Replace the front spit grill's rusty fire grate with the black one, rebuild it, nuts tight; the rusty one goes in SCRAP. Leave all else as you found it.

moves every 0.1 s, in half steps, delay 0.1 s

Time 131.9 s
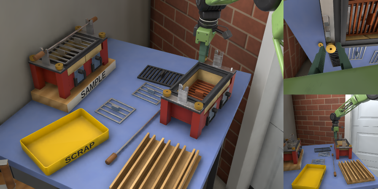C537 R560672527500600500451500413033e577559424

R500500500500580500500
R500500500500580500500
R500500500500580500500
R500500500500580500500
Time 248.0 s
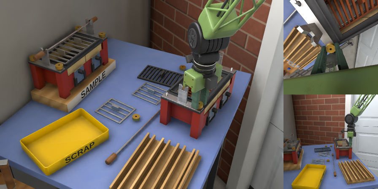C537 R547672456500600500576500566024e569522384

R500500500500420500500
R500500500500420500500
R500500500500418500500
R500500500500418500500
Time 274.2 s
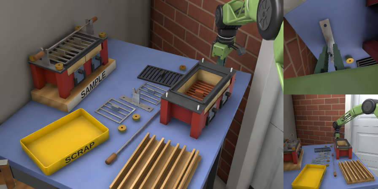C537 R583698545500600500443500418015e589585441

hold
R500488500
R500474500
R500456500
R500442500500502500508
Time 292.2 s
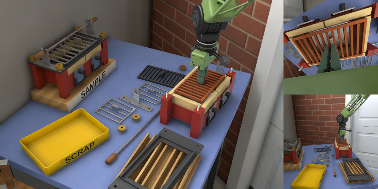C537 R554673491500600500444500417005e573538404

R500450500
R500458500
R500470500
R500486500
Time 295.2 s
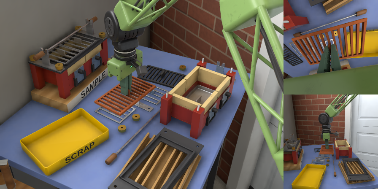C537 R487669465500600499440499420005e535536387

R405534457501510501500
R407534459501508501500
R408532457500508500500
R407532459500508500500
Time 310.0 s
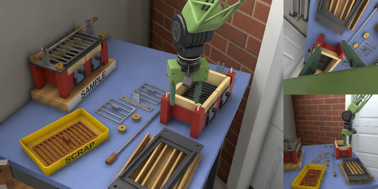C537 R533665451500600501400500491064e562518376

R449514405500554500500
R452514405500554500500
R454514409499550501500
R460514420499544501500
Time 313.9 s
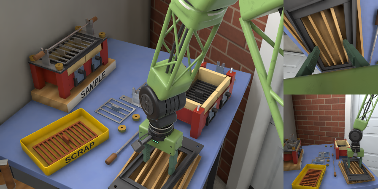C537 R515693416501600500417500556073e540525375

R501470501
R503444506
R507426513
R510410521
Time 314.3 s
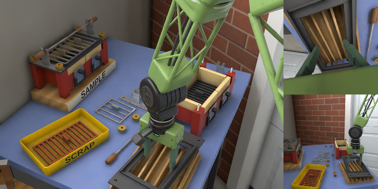C537 R515688416501600500417501556073e543522372

R515402531
R523412546
R531434563
R539462581
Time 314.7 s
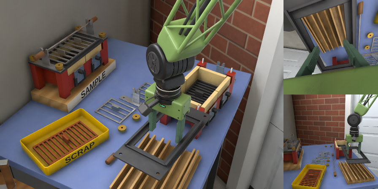C537 R520668425501600500417501556073e553513363

R545482589
R546494593
R548494592
R548492592
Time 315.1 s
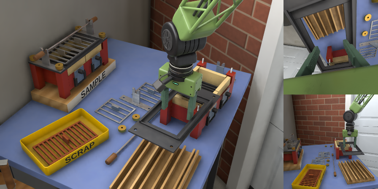C537 R530665445501600499417501556073e559516371

R546494593
R545494595
R548494595
R548492592
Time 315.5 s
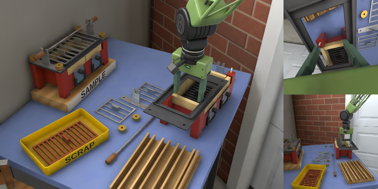C537 R540665465500600499417501556073e565522383

R546492591
R543492585
R539494578
R527494556
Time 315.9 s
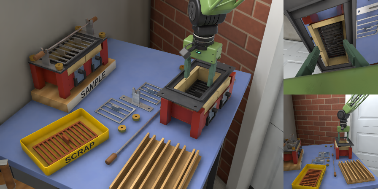C537 R550665485500600499417501556073e571530395

R515494534
R507492513
R502492504
hold
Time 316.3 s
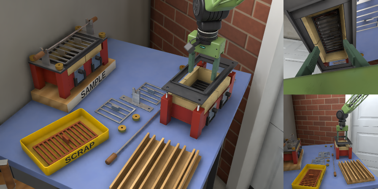C537 R554665491500600500417501556073e573534400

hold
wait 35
R500490497
R501488496
R500488497
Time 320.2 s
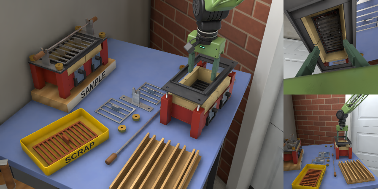C537 R553665491501600500417500556073e573534400

R501490499499500501500
hold
R500492500
hold
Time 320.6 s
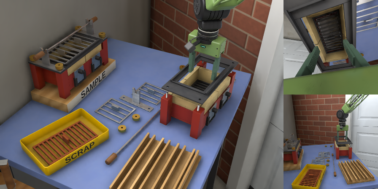C537 R554664491500600499417500556073e573534399

hold
hold
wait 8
R500500500
R500508500
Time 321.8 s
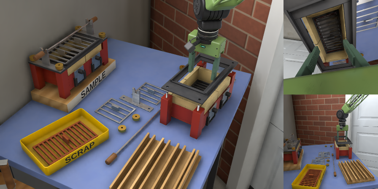C537 R553664491500600499417500556073e573534399

R500512500
R501512499
R500512500503500500500
R500514500
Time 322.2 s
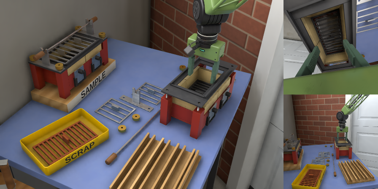C537 R553668491500600499417500556073e573535401

R500514497500500500500
R500514497
R500508500
R500502500
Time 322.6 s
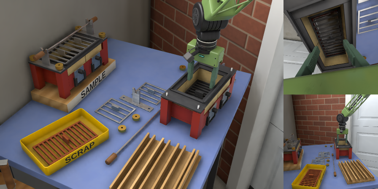C537 R553673491500600500417500556073e572537403

R500498500
hold
hold
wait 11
R500498500500500500490
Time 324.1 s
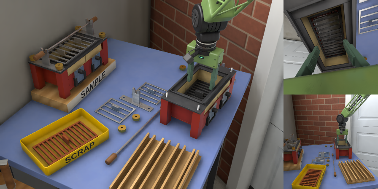C537 R553674491500600500417500556073e572538404

R500498500500500500490
R500498500500500500490
hold
hold
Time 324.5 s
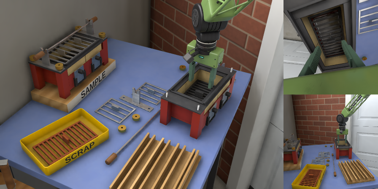C537 R553674491500600500417500556063e572537403

hold
R499490499
R499480499
R500468500500500500503
R501462501
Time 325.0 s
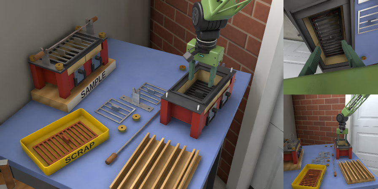C537 R553672491500600500417500556063e572537402

R501464499
R500474500
hold
R500498500
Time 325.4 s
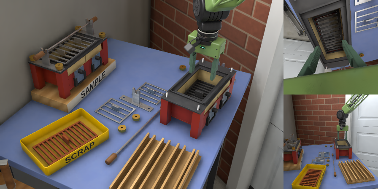C537 R553665491500600500417500556066e573534399

hold
hold
B499500495
B500500482
B500500468
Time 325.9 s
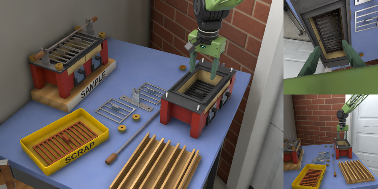C537 R554664491500600500418500557066e574533399

B500499463
B500500471
hold
hold
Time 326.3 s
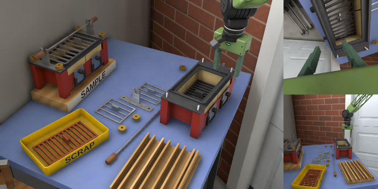C537 R576664495500600500424500564066e586533402

hold
hold
hold
R502500510500492500496
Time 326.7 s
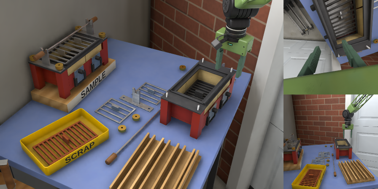C537 R576664495500600500424500565066e586533402

R503500523500482500486
R507504545500464500500
R509504563500448500487
R511504576500438500500
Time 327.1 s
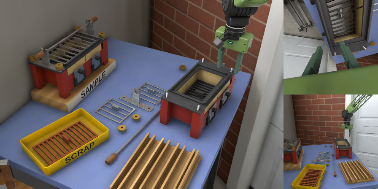C537 R577664498500600500417500556052e587537405

R511504585500432500484
R514508587500430500500
R514514587500430500488
R512516586501430501500
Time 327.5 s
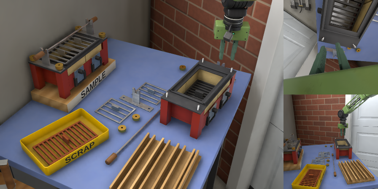C537 R579666518500600499400500504029e588549416

R511524582501430501496
R511536573500430500500
R509548566500430500500
R507556554501434501500
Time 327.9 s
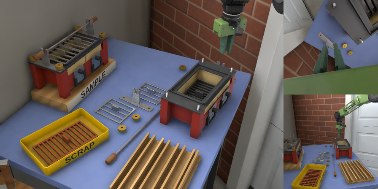C537 R582669534500600499409500458018e589565429

R507556539503444500500
R503542523503460500500
R500528508500474500500
R501510501
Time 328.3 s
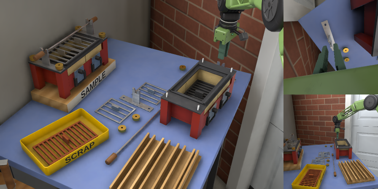C537 R583682545500600499439500421018e590578437

hold
hold
hold
hold
R499512501
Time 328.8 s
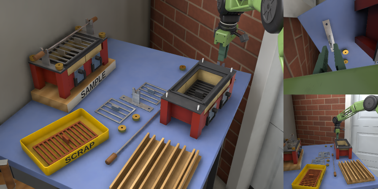C537 R583684545500600499443500418018e590579438

R499528501
R500550503
R500558500
R500548500
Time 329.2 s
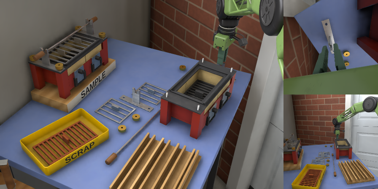C537 R583688545500600499443500418018e589582439

R500528500
R501514499
hold
hold
